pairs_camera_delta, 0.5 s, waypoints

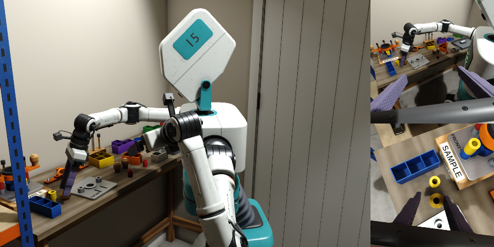R -445 243 1398, -32 94 12, -43 -25 86, 57. L -93 61 1096, -36 21 91, 86 -29 41, 128. Base. Camera 1515, 0 -96 -28

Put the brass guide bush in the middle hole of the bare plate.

R: position x=-4 y=+14 z=+17 rotation rx=-0.1 ry=+0.0 rz=+0.4 | L: position x=+0 y=+0 z=+0 | base forward=+0 left=+0 turn_left=+0.0
